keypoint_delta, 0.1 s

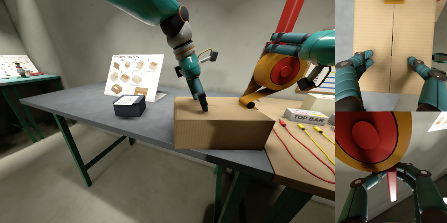R 303 -31 360, -3 -16 99, -100 -3 -4, 16, tips 0 -16 144, 12 16 146, -12 17 147. L 112 136 372, 41 91 4, -2 5 -100, 78, tips 0 47 145, 12 -47 147, -12 -48 146. Base. Head 2 25. Camera 259, 0 43 90, 100 0 0

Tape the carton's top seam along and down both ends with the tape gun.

R485502503485499499515501501t500525487i500481492m500478491 L500510499497501496498500505t500501501m500502500 B500500500
